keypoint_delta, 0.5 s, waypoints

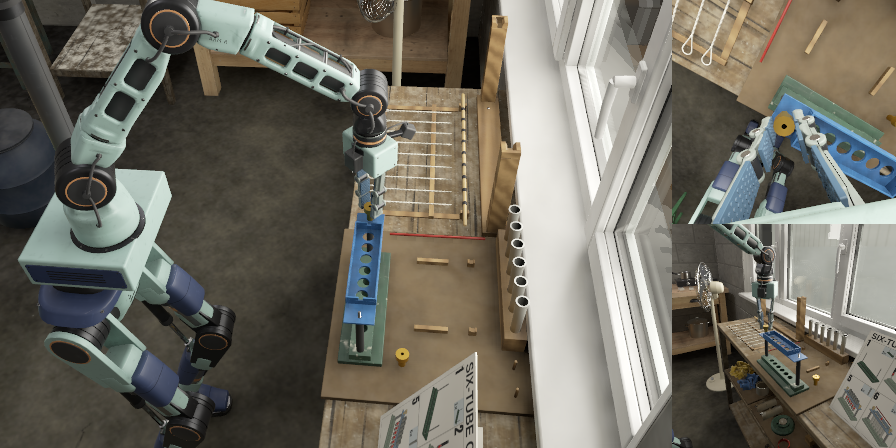R 30 1015 968, 0 100 0, 62 0 -78, 26. Base. Camera 2017, -3 74 67, 100 4 0

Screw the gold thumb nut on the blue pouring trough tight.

R500500500509499490493499508 B500500500
